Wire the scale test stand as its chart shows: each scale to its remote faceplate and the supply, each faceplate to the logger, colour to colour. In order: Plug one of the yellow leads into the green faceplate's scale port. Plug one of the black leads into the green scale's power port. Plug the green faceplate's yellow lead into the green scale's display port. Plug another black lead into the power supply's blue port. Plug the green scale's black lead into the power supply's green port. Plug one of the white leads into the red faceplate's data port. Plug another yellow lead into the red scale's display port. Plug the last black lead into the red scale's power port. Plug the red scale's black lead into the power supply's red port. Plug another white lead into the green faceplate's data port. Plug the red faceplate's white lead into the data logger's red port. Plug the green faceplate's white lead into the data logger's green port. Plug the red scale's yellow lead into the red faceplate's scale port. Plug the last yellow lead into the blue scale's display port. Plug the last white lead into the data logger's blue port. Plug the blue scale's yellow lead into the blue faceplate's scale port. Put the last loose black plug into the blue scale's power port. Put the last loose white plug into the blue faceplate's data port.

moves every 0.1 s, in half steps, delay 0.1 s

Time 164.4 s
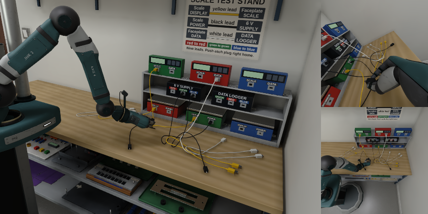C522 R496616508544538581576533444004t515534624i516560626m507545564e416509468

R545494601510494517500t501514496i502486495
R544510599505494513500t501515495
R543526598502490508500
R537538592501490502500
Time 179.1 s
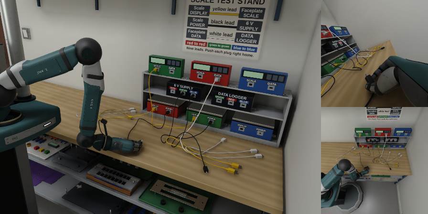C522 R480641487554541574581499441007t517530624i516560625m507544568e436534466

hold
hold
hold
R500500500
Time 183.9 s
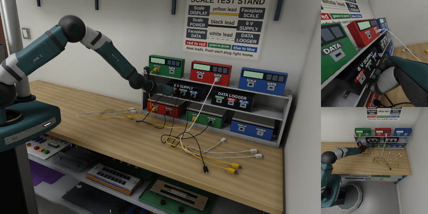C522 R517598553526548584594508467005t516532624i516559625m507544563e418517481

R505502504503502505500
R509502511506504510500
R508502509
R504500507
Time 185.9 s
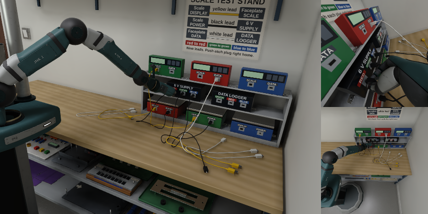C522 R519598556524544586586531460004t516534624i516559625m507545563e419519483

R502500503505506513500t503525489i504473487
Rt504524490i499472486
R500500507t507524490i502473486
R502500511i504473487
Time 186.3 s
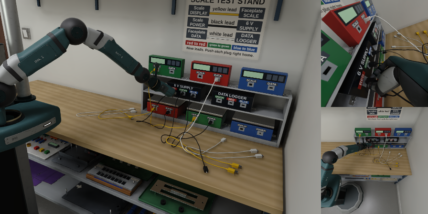C522 R520598557525543587582539457003t514534623i517559625m507545563e419519483

R503500512
R504502514
R505502516i505475488
R505502516
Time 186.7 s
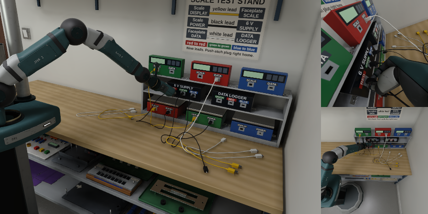C522 R520598558524543587582539458003t516534624i516558625m507545563e419520484

hold
R503502512
hold
hold
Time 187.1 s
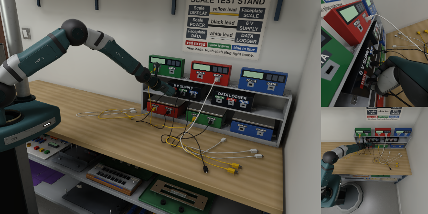C522 R520598558524543587582539458003t516535623i516559625m507545563e419520484

R504500507t502513496i502486495
R505500504t500499500i500499500
Rt500498500i500502500
Rt501496500i500504500
Rt501493500i500507500m500500502
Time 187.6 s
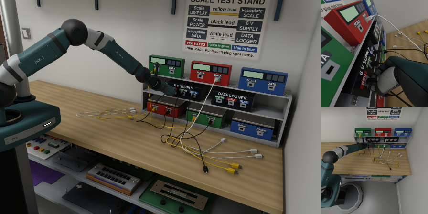C522 R520598559524543587582539458006t516532624i516561625m507545563e419520484

R499500498t500497500i500503500
R496496493t499494501i499506500m500499507
R494494485m500499504
R489490474500502500500m500499507
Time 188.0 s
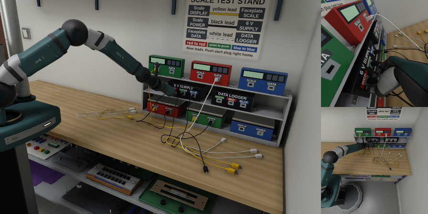C522 R520598558524543587582539458014t516527624i515567625m507544567e418519483

R483486466500504500500i500501500m500500505
R476482458m499500505
R470482448500504500500
R465482435500506500500
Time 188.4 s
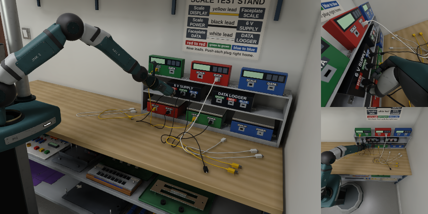C522 R516595550527543586581538456017t515524625i515570625m506544573e414511478

R459480425500508500500m500500501
R455480422500508500500
R455484427498506501500
R464494442491500496500
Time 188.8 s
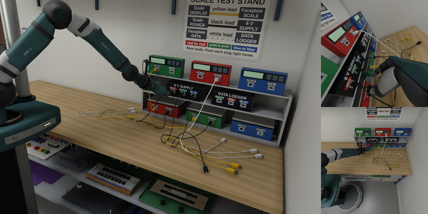C522 R507591533531543585578538451018t515524625i515570625m506543574e406501470

R474506459482490489500
R478522471467478482500
R478534478454468476500
R477540481447460473500
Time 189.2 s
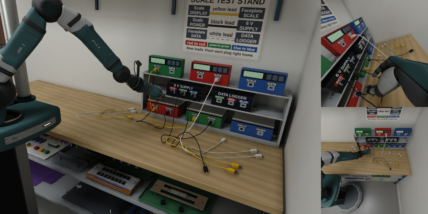C522 R501594524527555579587521455018t515524625i515570625m506543574e404499467

R477542484444458470500
R477542484445458469500
R477538484450462474500
R482528489461472481500
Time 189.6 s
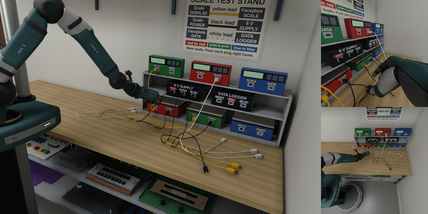C522 R495604520521579558598487482018t515524625i515570625m506543574e405500468

R487520494474482487500
hold
R497502499497498499500
hold
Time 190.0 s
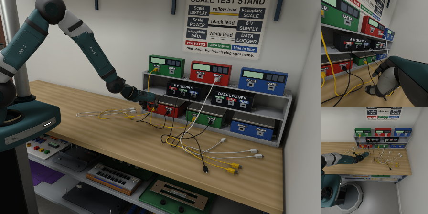C522 R493607518521585547597477497018t515524625i515570625m506543574e406501468

R500500500500500500500
B499500500
B490500503
B476500508
B464500512
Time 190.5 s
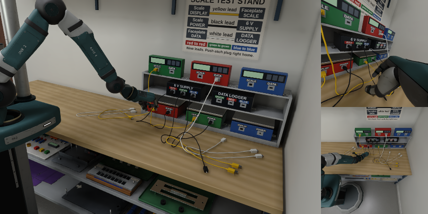C522 R491608520521585548597478497018t515524625i515570625m506543574e401501471

B463500513
B474500510
B487500504
B486500496
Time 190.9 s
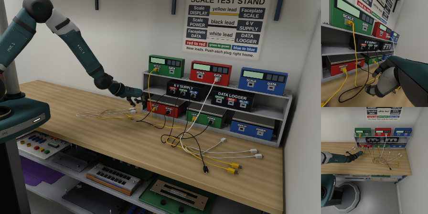C522 R476607530520585548597477500018t515524625i515570625m506543574e390501477

B474500490
B464500487
B465500488
B477500492
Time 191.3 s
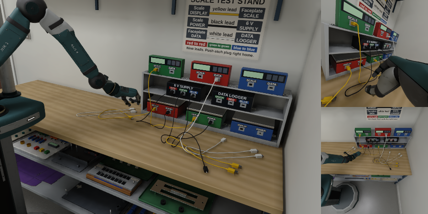C522 R467607532521585547597477498018t515524625i515570625m506543574e379501481

hold
hold
hold
hold
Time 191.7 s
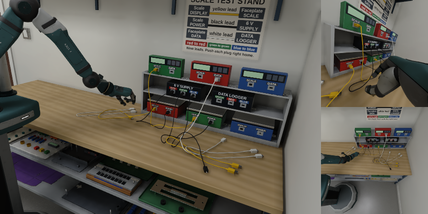C522 R465608531521585547597477497018t515524625i515570625m506543574e377501481

hold
hold
R500500516495494499500
R496502537486484496500
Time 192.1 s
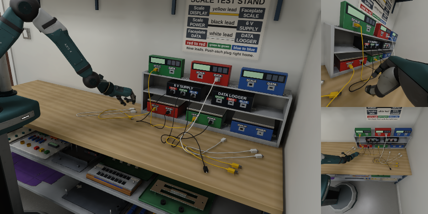C522 R465608532521586547597477497018t515524625i515570625m506543574e377501482

R489514562475472493500
R482528577467462491500
R474546587461454488500
R465560587459450485500
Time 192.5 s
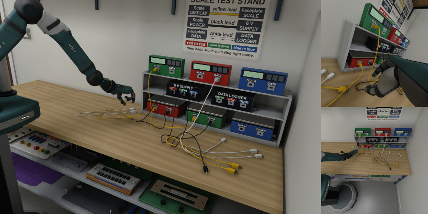C522 R462612545517593533593474525018t515524625i515570625m506543574e379505490

R461568588460448484500
R461570588460448484500
R473560589462450483500
R488546595465452483500
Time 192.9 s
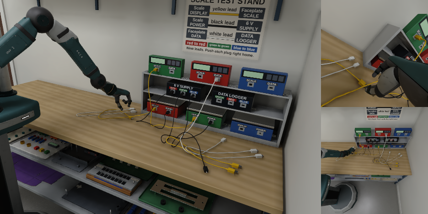C522 R455627563520598510572479566018t515524625i515570625m506543574e383515502

R504530599468454484500
R517520601471456482500
R520514599474460483500
R519512588476464486500
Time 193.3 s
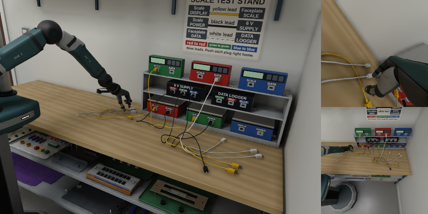C522 R458634583531595495543491590018t515524625i515570625m506543574e385529513

R515508565482472489500
R508504542491484492500
R503500521497492495500
hold
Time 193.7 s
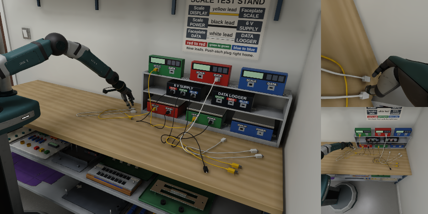C522 R461635596539591490526500597018t515524625i515570625m506543574e386538518

hold
R500500500500500500500
hold
hold
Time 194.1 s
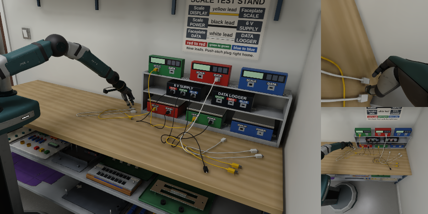C522 R461635596540591490525500597018t515524625i515570625m506543574e386538518

hold
R497500499501496495500t500501500i500499500
R497502499500490488500
R495506499499482478500
R494508497500476468500
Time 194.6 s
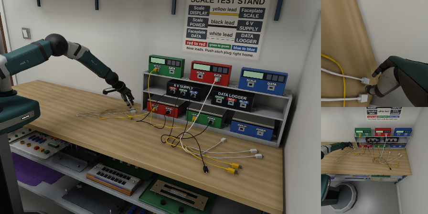C522 R461636596546589492520499598017t515525625i515569625m506543574e385537518

R494510497498472460500
R494512497497472458500
R494514497496476461500
R494516497498482469500
